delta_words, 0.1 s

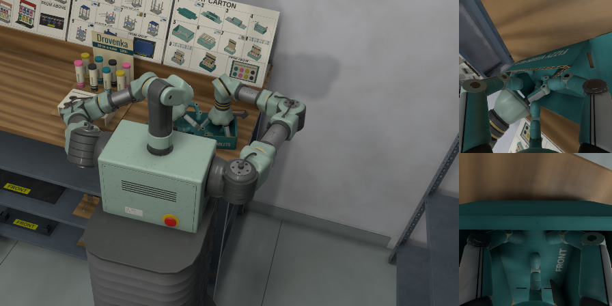R 87 1230 1421, 0 100 1, -47 0 -88, 37, tips 0 -27 133, 23 13 132, -23 13 133. L 1 1152 1380, 71 71 3, -71 71 -3, 44, tips 0 30 132, 26 -15 132, -26 -15 133. Base. Camera 1232, 7 68 73, 99 -11 0

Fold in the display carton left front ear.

R down 9 open 7t500498501i502504504m497502503 L left 9 up 26 away 12 ccw 1 open 1t500500500i499501500m500500500 B500500500
